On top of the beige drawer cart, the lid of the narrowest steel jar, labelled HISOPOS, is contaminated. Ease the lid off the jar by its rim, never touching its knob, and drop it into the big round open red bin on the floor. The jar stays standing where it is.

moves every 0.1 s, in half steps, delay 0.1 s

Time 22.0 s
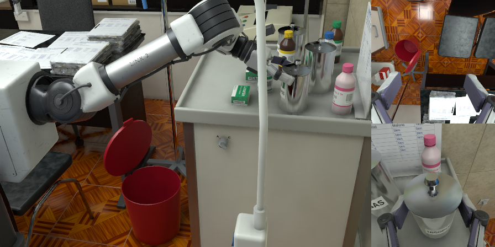C532 R571643530587541472469500405076e512583477 L334613615500600500403500522096e317541540

R496502499504500508500
R496502499504498508500
hold
R495504496502498507500
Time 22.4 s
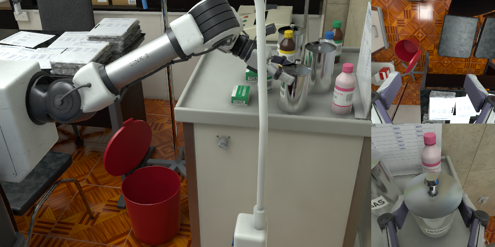C532 R571643530586543472469500405076e512583477 L334613615500600500403500522096e317541540

R495504496504500508500
R496504499502500510500
hold
R496504499502500507500
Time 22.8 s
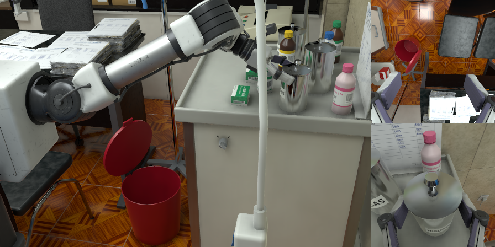C532 R571643530585545472469500405076e512583476 L334613615500600500403500522096e317541540

hold
R497504497502500501500
R497504497500500497500
R498502499498500496500
R500502497
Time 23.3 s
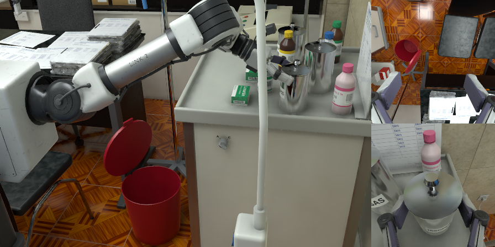C532 R570643530585544472469500405076e512583476 L334613615500600500403500522096e317541540

R500502497500500497500
hold
hold
R500500497498500499510
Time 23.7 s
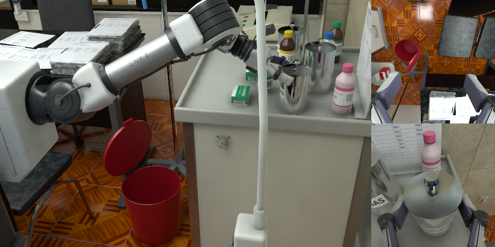C532 R570644530586543472469501405076e512583477 L334613615500600500403500522096e317541540

hold
R500498497496500486500
R498494496493498474500
R497492495488498467500
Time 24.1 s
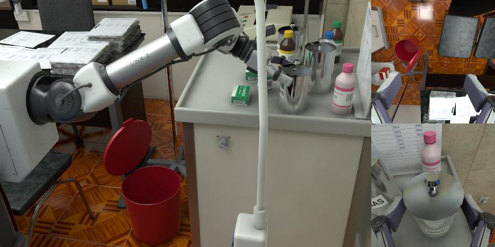C532 R571644530587541471469500405086e512583477 L335613615500600500403500522096e317541540

R498494496489500466493
R500494497489500466500
R501496498490500468500
R500494497492500478500
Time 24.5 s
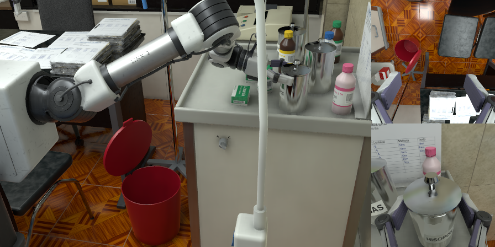C532 R571643530594518470469500405079e512585484 L334613615500600500403500522096e316541539

hold
hold
hold
hold
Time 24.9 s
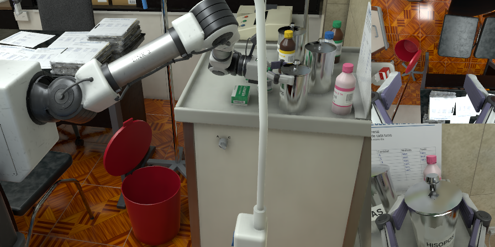C532 R572643530595508470469500405079e512587487 L334613615500600500403500522096e316541539

hold
R497496497500500500471
hold
hold
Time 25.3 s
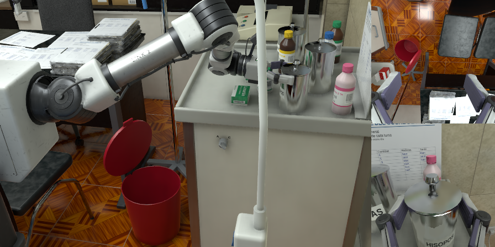C532 R571643530595508469469500405076e512587487 L334613615500600500403500522096e316541539

hold
R497496497502500501500
R497498497503500505500
R496500499504500511500
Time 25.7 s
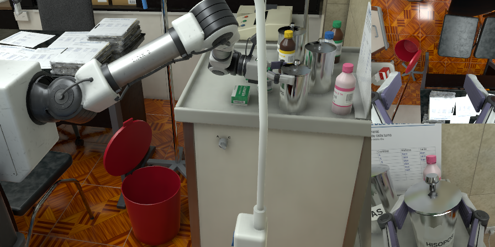C532 R571643530595509470469500405075e512587487 L334613615500600500403500522096e316541539

R497502497504500511500
hold
R497502497502502507500
R497502497502502507500
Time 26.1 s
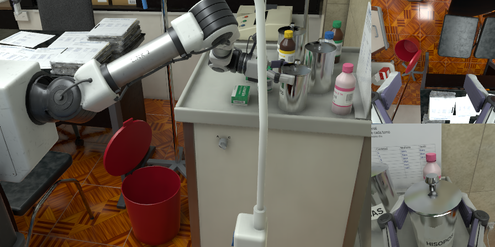C532 R571643530594513470469500405075e512586485 L334613615500600500403500522096e316541540

R497502497502500507500
R497502497502500507500
R497502497504500508500
hold
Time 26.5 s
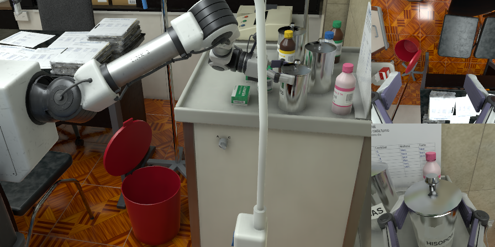C532 R571643530594515469469500405075e512586485 L334613615500600500403500522096e317541540

R494502498502500507500
R494504498502500507500
R497502497504500508500
R497502497504500508500
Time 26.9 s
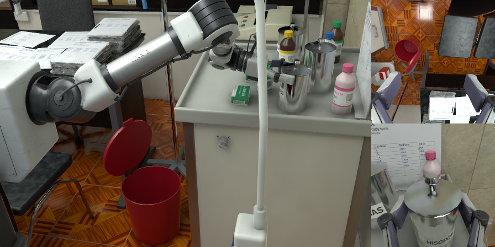C532 R571643530594517469469500405075e512585485 L334613615500600500403500522096e317541540

R497502497504500508500
hold
R496502499504500508500
hold
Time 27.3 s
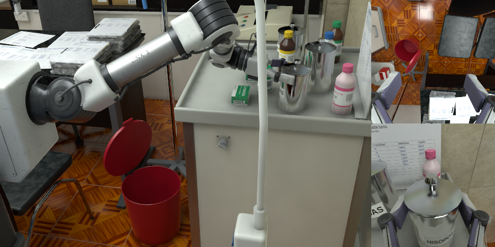C532 R571643530593519469469500405075e512585484 L334613615500600500403500522096e317541540

R497502497504500508500
hold
R495504496504500508500
hold
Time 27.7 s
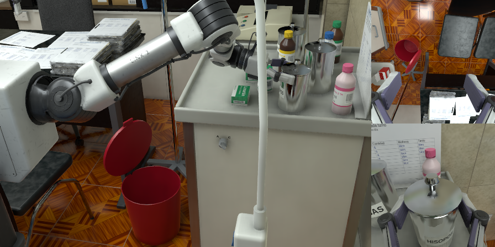C532 R571643530593522469468500405075e512585483 L334613615500600500403500522096e317541540

R496504499502500510500
hold
R497502497504500508500
R497502497504498508500
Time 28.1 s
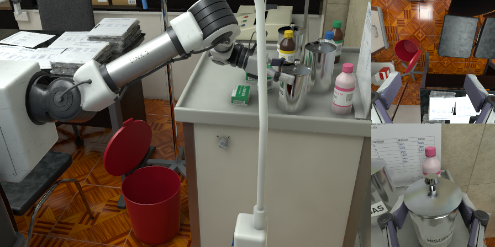C532 R571643530592524469468500405075e512584483 L334613615500600500403500522096e317541540

R497502497504498508500
R496504499504500508500
R494504498504500508500
hold
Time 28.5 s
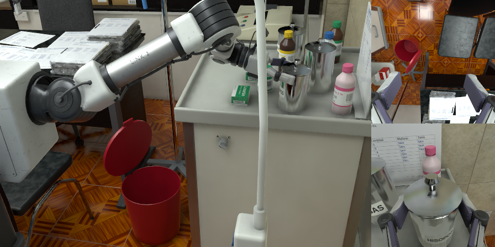C532 R571643530592526470469500405075e512584481 L334613615500600500403500522096e317541540

R497502497502500510500
R497502497
R497502497504500508500
R494502498504500508500
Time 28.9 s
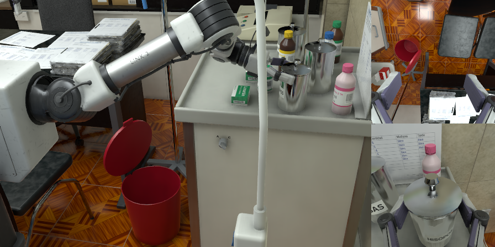C532 R571643530591528470469500405075e512584481 L334613615500600500403500522096e317541540

hold
R496502499504500508500
hold
R497502497504500508500
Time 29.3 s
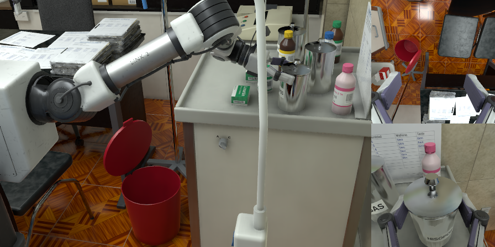C532 R571643530591530470469500405075e512584480 L334613615500600500403500522096e317541540

R497504497504500508500
R496504499502500510500
hold
R496504499504500508500
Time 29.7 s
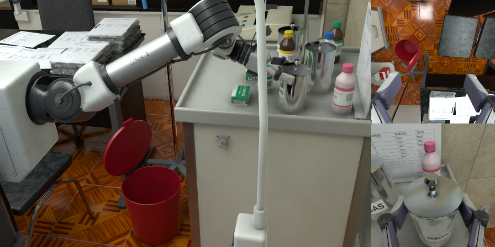C532 R571643530590533470469500405076e512584480 L334613615500600500403500522096e317541540

R497502497504500508500
R497502497504500508500
R497502497504500508500
hold
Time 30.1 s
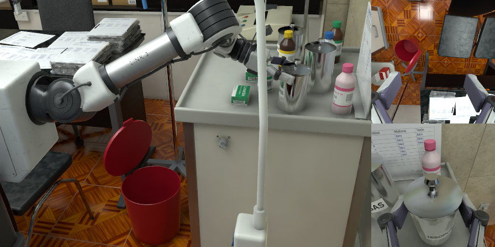C532 R571643530589535470469500405075e512583479 L334613615500600500403500522096e317541540

R494504498504498508500
hold
R497504497504500508500
R497502497504500508500
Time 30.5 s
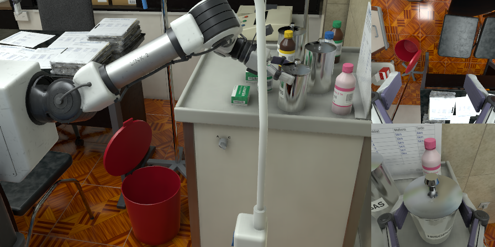C532 R571643530589537471469500405076e512584478 L334613615500600500403500522096e317541540

R497502497502500510500
hold
R496504499504500508500
R494504498504500508500
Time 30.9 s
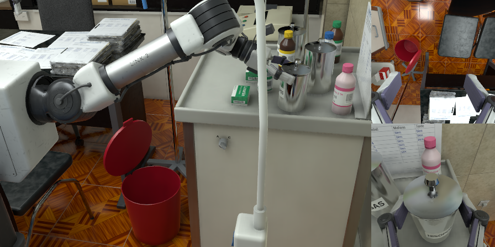C532 R571643530587539471469500405075e512583477 L334613615500600500403500522096e317541540

R496504499504500508500
R497504497504500508500
R497504497504500508500
R497504497504500508500
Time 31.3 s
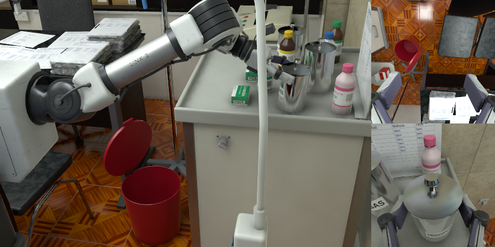C532 R571643530587541472469500405075e512583477 L334613615500600500403500522096e317541540

hold
R496504499504500508500
R496504499502500510500
hold
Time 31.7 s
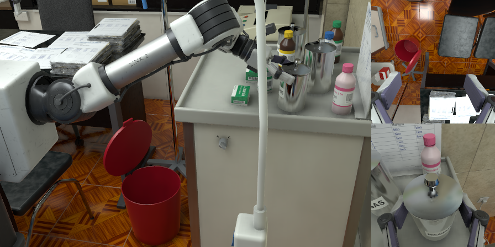C532 R571643530586543472469500405075e512583476 L334613615500600500403500522096e317541540

R497502497504500508500
R497502497504500508500
R497502497504500508500
hold
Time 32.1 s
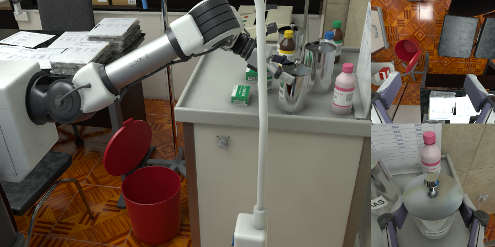C532 R571643530585546472469500405075e512583476 L334613615500600500403500522096e317541540

R494504498500500503500
R494504498500500500500
R497504497500500497500
R498504496500500497500
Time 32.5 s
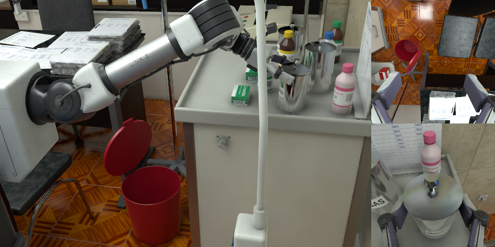C532 R571643530585545472469500405075e512583476 L334613615500600500403500522096e316541540

R500502497500500497500
hold
hold
hold
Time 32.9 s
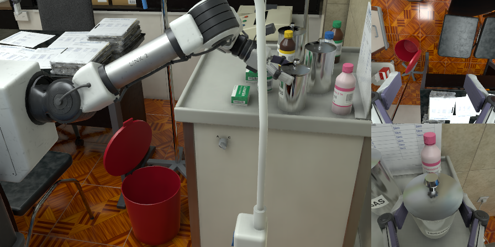C532 R571643530586543472469500405075e512583477 L334613615500600500403500522096e317541540

hold
R498500496500500500510
hold
R497498497496500489500
R493494499493500476500
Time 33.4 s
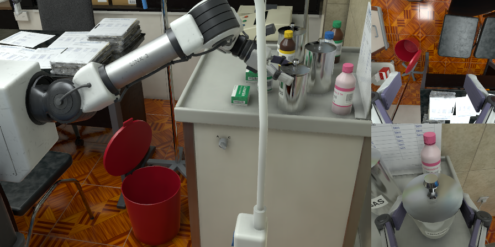C532 R571644530586543472469500405086e512583476 L334613615500600500403500522096e317541539

R492492501491500467500
R494494501489500466492
R498494499488500464500
R501496496488500467500
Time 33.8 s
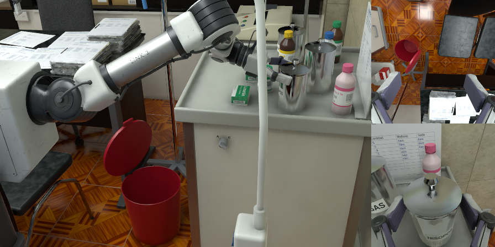C532 R570643531592525470469500405084e511584483 L334613615500600500403500522096e316541539

R501496496494500479500
R498494496
hold
hold
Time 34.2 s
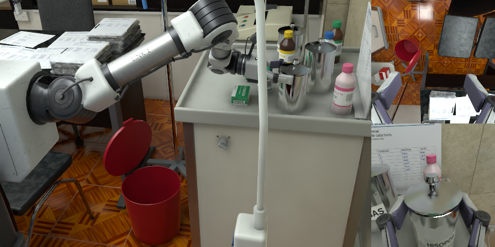C532 R571643530595509469469500405078e511586488 L334613615500600500403500522096e316541539

hold
hold
hold
R497496497500500500490
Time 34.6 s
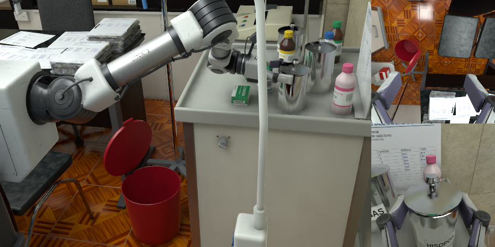C532 R571642530595509469469500405078e511586488 L334613615500600500403500522096e316541539

R497496497500500500472
hold
hold
R497498497502500501500
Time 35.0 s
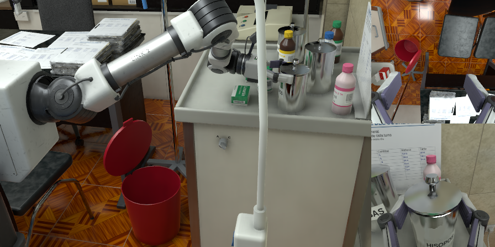C532 R571642530595510469469500405075e511586488 L334613615500600500403500522096e316541539

R497500497502498507500
R497502497502498510500
hold
R497502497502500507500
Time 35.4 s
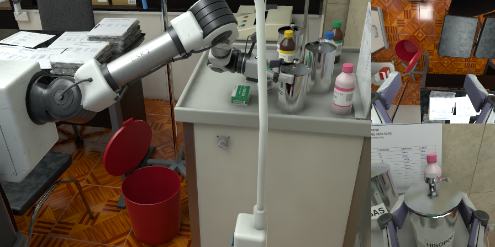C532 R571642530595512470470500405075e512586486 L334613615500600500403500522096e316541539

R497502497502500507500
R498502496504500508500
hold
R495502496502500507500
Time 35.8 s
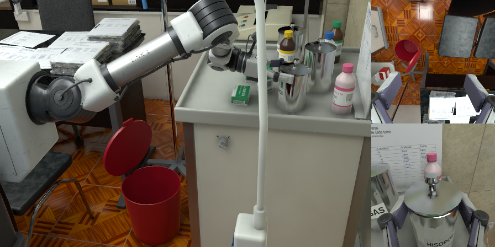C532 R571642530594514470470500405075e512585485 L334613615500600500403500522096e317541540

R495502496502500507500
R497502497502500510500
hold
hold
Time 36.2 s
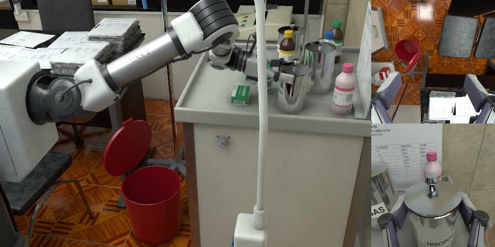C532 R571642530594516470470500405075e512585484 L334613615500600500403500522096e317541540

R494504498502500507500
R494504498504500508500
R495502496502500510500
R497502497
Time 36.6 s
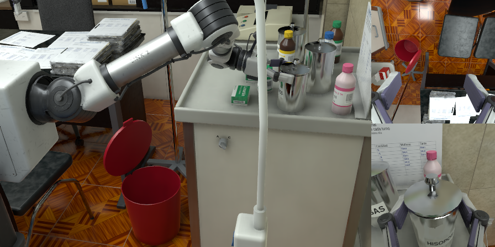C532 R571642530594518470470500405075e512585484 L334613615500600500403500522096e317541540

R497502497504502508500
R495502496504502508500
hold
R496504499501500508500
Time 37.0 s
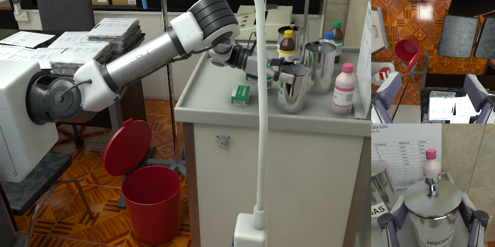C532 R571642530593521470469500405075e512585483 L334613615500600500403500522096e317541540

R496504499501500508500
R497504497502500510500
hold
R495502496504500508500
